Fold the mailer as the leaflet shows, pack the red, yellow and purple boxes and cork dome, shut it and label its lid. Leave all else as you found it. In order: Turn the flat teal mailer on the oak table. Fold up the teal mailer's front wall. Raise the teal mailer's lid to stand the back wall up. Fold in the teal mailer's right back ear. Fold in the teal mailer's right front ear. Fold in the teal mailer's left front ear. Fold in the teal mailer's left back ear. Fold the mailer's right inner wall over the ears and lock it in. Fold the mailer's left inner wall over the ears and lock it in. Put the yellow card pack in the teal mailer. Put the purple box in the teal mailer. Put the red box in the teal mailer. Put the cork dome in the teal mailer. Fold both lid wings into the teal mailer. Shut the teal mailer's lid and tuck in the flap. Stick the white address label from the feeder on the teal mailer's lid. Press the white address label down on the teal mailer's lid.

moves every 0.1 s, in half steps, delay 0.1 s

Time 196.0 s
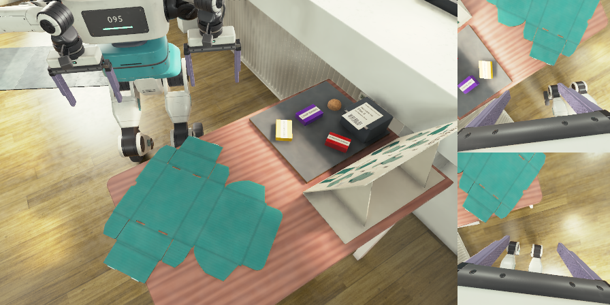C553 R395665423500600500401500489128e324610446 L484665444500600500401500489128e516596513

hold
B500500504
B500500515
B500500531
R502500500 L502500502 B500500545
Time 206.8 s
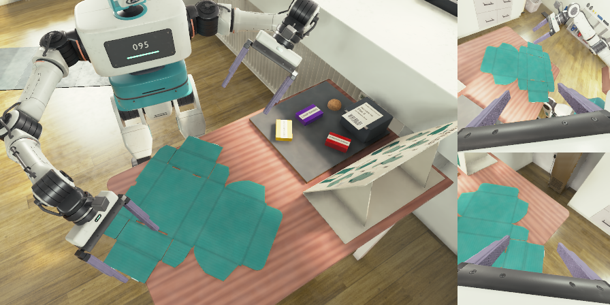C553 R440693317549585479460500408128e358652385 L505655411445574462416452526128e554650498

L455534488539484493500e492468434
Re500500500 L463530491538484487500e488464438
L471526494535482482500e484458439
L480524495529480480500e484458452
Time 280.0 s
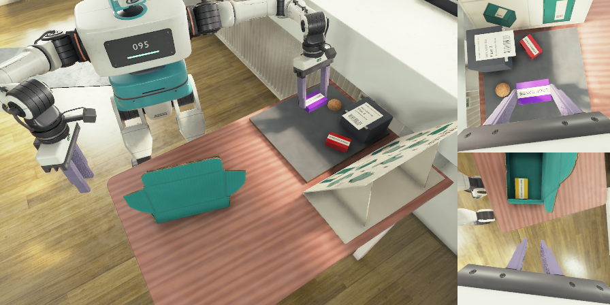C553 R406667352503600491512491401034e341624390 L568694451514597478416500445084e546651536

L477498473500502500500
L455496446500506500500
L434492421500510500500
L418490405500510500500
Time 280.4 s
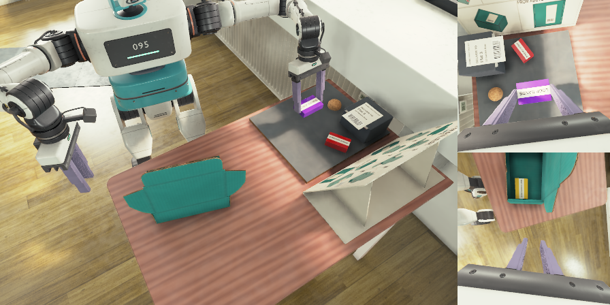C553 R406667352503600491512491401034e341624390 L562694443513597478415500447084e548648532

L410490398500510500500
L410490398500512500500e518444395
L413490396500512502500e506440388
L413488396500512502500
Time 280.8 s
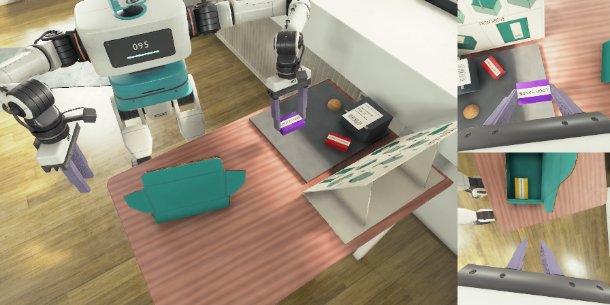C553 R406667352503600491512491401034e341624390 L542692421512597478411501455084e553637511

L411488396498512500500
L408490397498512500500
L406492401498512502500e464466386
L403494405498512502500e454470389
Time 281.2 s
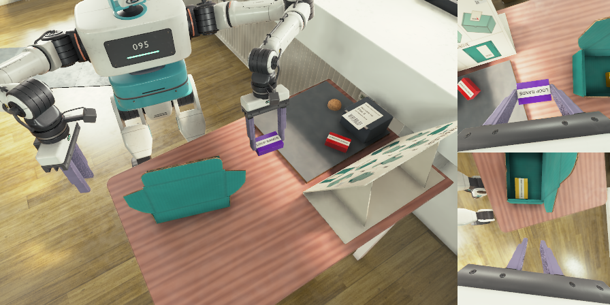C553 R406667352503600491512491401034e341624390 L522690398510597477407501463084e550626484

L399496410498510500500e447478394
L394498416498510500500e438484399
L389500421498508502500e430490404
L389506425498508502500e423496409
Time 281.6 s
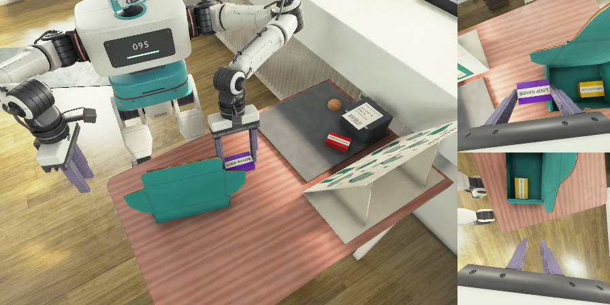C553 R406667352503600491512491401034e341624390 L499689380508597476405501470084e538621460

L392522432498508500500
L405542439498506500500
L440572462
L478592483e485538478
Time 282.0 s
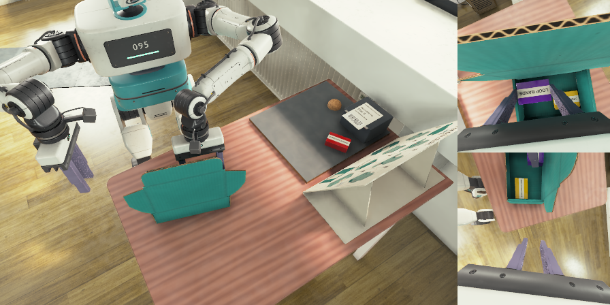C553 R406667352503600491512491401034e341624390 L476696366507597476403500474084e520623442

L499576496e501532492
L502548498e502522496
L502526500
L502516500498502500506
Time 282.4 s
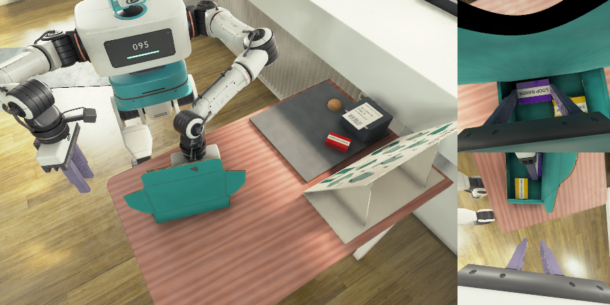C553 R406667352503600491512491401034e341624390 L475711365507597476403500474084e518630438

L502508500
L500502500500500500500
hold
L500500500
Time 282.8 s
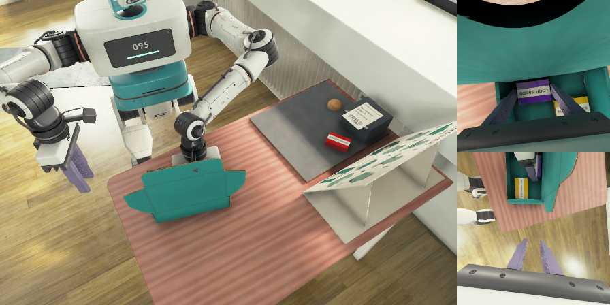C553 R406667352503600491512491401034e341624390 L475712365506597475403500475090e518631438

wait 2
L500464500
L504426502
L521398513502502500500
L545396528504506501500e531452538
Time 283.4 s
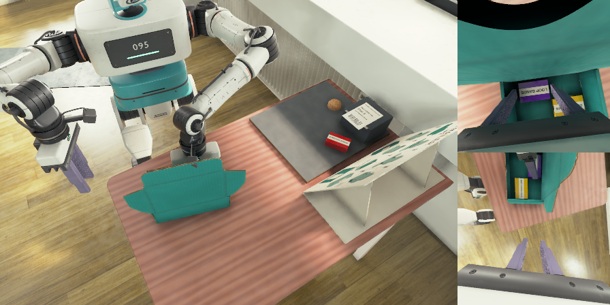C553 R406667352503600491512491401034e341624390 L476705365506597475403500475090e519628439

L579428546508512501500e557468560
L607468564510516501506e575492574
L622492572512516502500e578508583
L624498572512518502500e570514584
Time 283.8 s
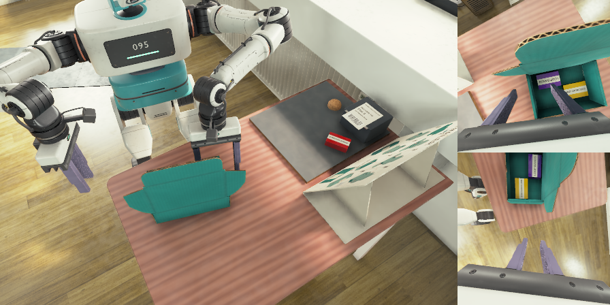C553 R406667352503600491512491401034e341624390 L492689375504598479401500483090e531621451

L624502570514522502500e556518578
L626504567516524500500e544518568
L629510563516526498500e532518552
L631512559519528496500e523516543
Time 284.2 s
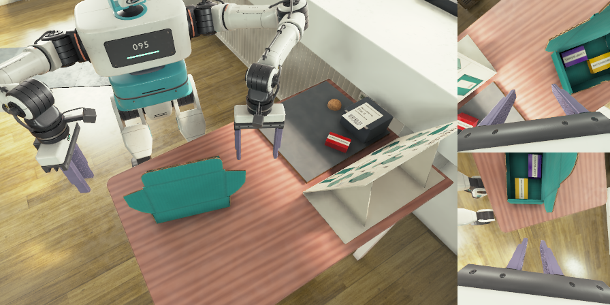C553 R406667352503600491512491401034e341624390 L519689390500599488400500499096e544625469

L634514558519530496500e516516530
L634514556519530496500e510510519
L634516556519530494500
L634514556517530492500
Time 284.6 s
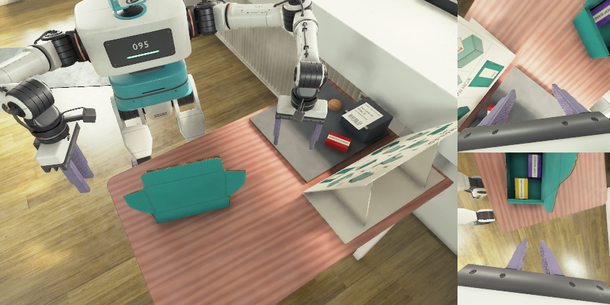C553 R406667352503600491512491401034e341624390 L548692402500600501402499521096e548628477

L634514556517528492500
L632514553517528492500
L607512542513524492500e496504483
L577506528509516493500e494498485
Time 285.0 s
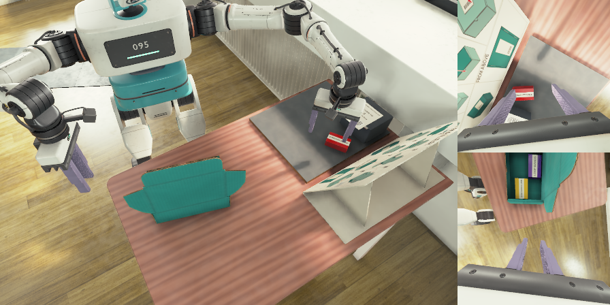C553 R406667352503600491512491401034e341624390 L577695415505599513409499541096e549631476

L541500513505508495500
L514502504
hold
L500500498
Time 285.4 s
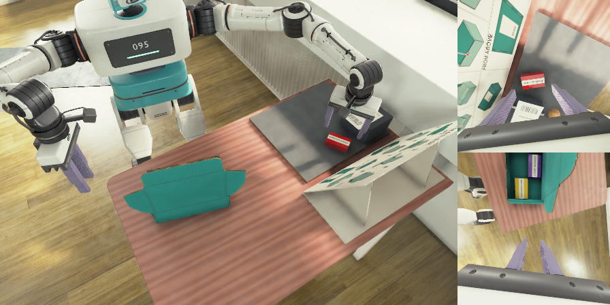C553 R406667352503600491512491401034e341624390 L588696419508598517412499548096e548631474

hold
hold
L500520498500500500497
L498544498
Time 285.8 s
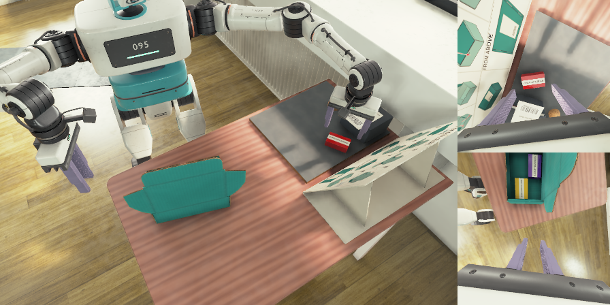C553 R406667352503600491512491401034e341624390 L588696419509598517412500548096e548631474

L498558498
L498556498
L498544498
L498530500
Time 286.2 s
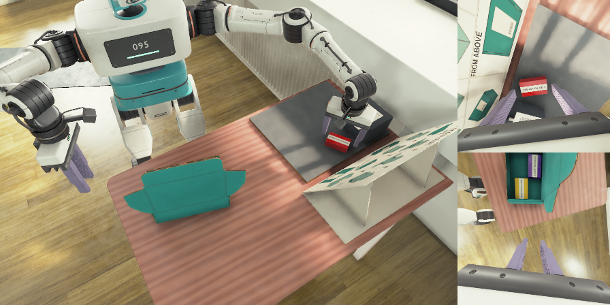C553 R406667352503600491512491401034e341624390 L588707418509598517412500548096e548636474

L498516500
hold
hold
L500498500500500500497
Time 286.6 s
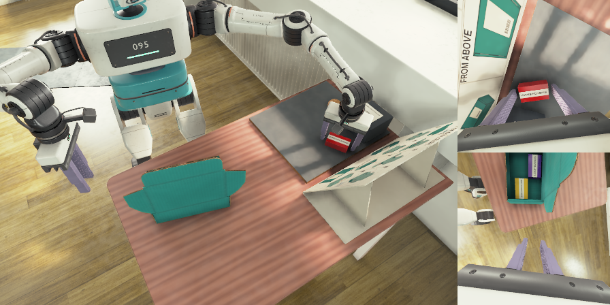C553 R406667352503600491512491401034e341624390 L587711418509598517412500548093e549638474

hold
L500500500500500500497
hold
L500500500500500500497
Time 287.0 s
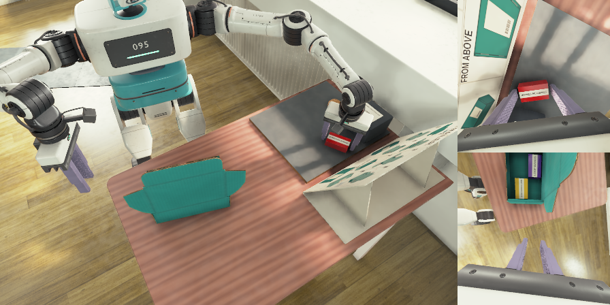C553 R406667352503600491512491401034e341624390 L587711418509598517412500548087e549638474

hold
L500500500500500500497
hold
L500500500500500500497
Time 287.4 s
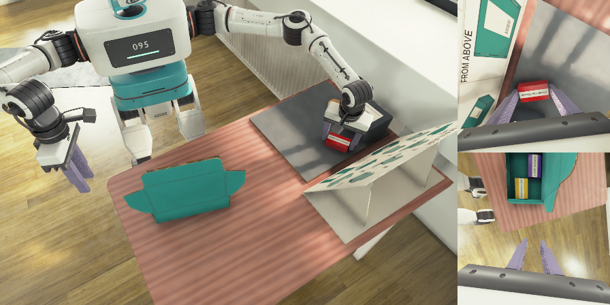C553 R406667352503600491512491401034e341624390 L587711418509598517412500548081e549638474

hold
L500500500500500500497
hold
L500500500500500500497
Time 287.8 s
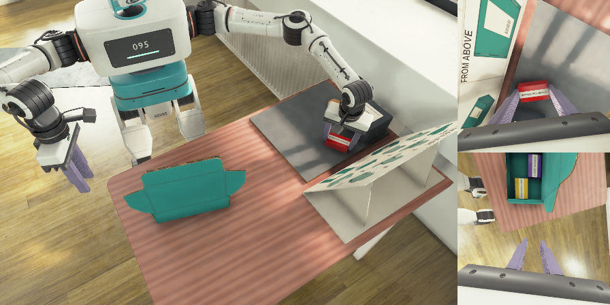C553 R406667352503600491512491401034e341624390 L587711418509598517412500548075e549638474

hold
L500500500500500500497
hold
L500498500
L500482500
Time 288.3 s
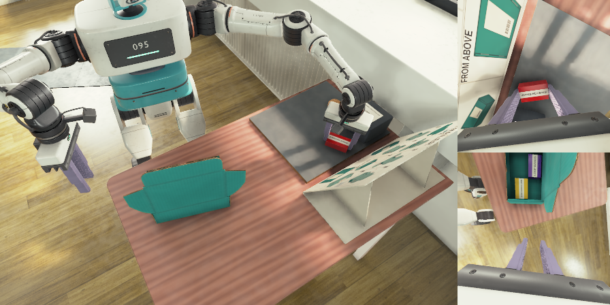C553 R406667352503600491512491401034e341624390 L587711418509598517412500548073e549638474

L500462500
L500430500e496468499
L500412500e492458497
L500438500e494474497
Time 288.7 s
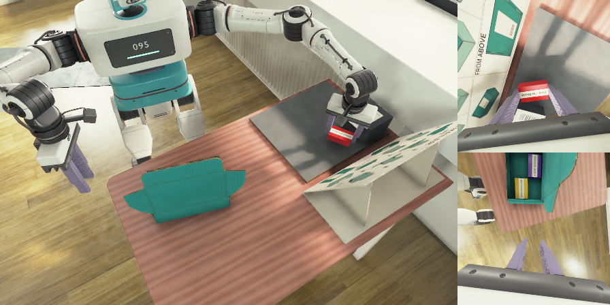C553 R406667352503600491512491401034e341624390 L587700418509598517412500548073e548634474

L500478500
L502500500
hold
hold
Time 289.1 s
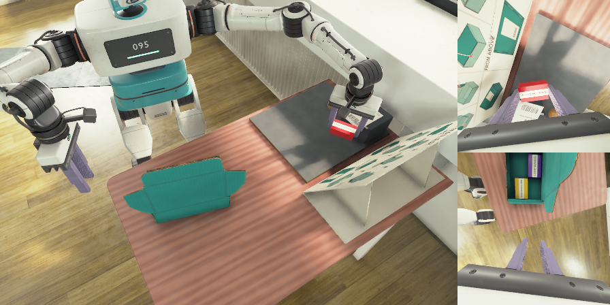C553 R406667352503600491512491401034e341624390 L587694418509598517412500548073e548631474

hold
L469498492500494500500
L432494481500486500500
L403490471500480500500
L386490465500476500500e493488491
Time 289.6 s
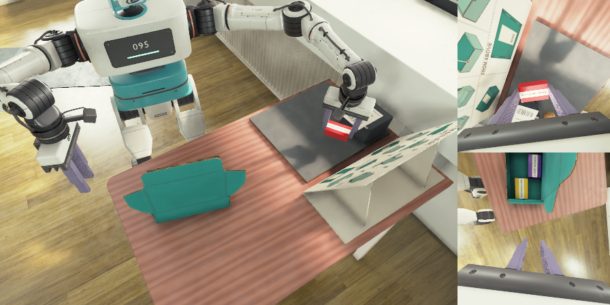C553 R406667352503600491512491401034e341624390 L580694416508598517410500544073e548630474

L378490464500474500500e489482478
L376490464500474502500
L376490464500474502500
L374492464500472502500
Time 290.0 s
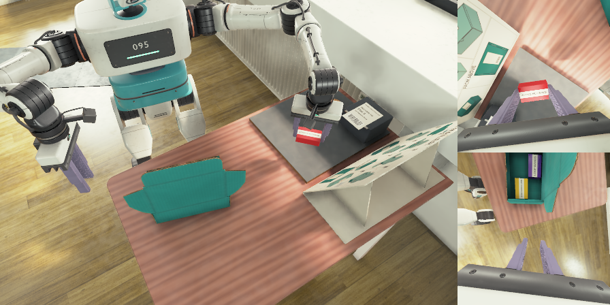C553 R406667352503600491512491401034e341624390 L554692409506598518403501526073e546627471

L374490464502472502500e472486454
L376490464502472502500e466484449
L376492462500472502500e464488449
L376496462500474502500e460490450
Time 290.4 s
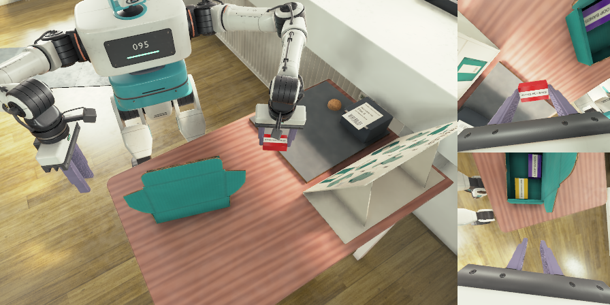C553 R406667352503600491512491401034e341624390 L527690401502598520400500506073e540625461

L376498462500478502500e453490445
L378500460500480500500
L378502458500480500500
L380510460500482502500
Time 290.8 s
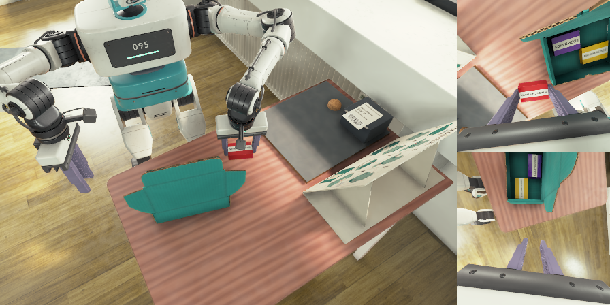C553 R406667352503600491512491401034e341624390 L500689392498598520401501488073e529623449

L386526463498484502500e438508450
L401548467498488502500e441516454
L440574478500492502500
L477588491
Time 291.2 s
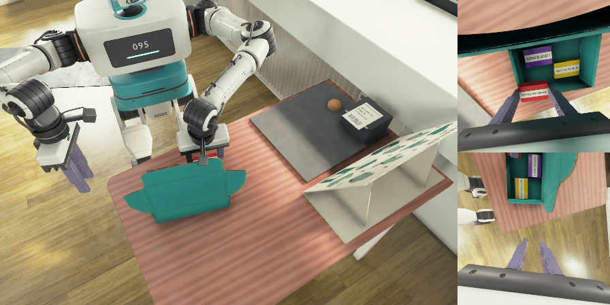C553 R406667352503600491512491401034e341624390 L475695385496598519403500476073e515625437

L498574498
L502548500498500500500
L502526500
L500516500500500500506
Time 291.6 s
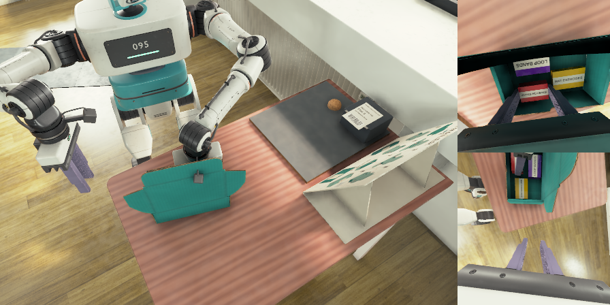C553 R406667352503600491512491401034e341624390 L472710383495598519403500475073e513633435

L500508500
hold
hold
hold
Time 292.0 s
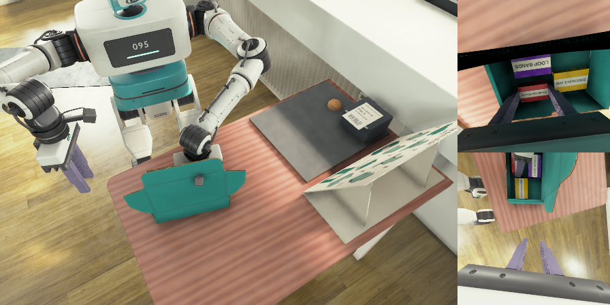C553 R406667352503600491512491401034e341624390 L472713383495598519403500474073e513635434

hold
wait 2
L500464500e499478504
L504426501e501460508
L519400507498500500500e514446520
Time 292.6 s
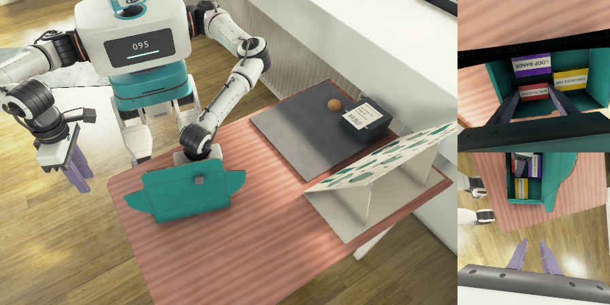C553 R406667352503600491512491401034e341624390 L472710384495598519403500474079e513633435

L545398514496498499500e532446534
L583428527494494497500e560462554
L614468541492492497497e583482573
L627490549490492497500e590494586
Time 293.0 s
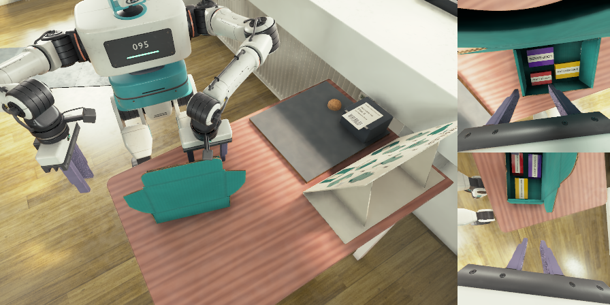C553 R406667352503600491512491401034e341624390 L482690387496599515404500473079e521622442

L626496553490490497500e583500591
L623500560491490495500e574506598
L618504568491490495500e565510605
L614506573491490495500e558518612
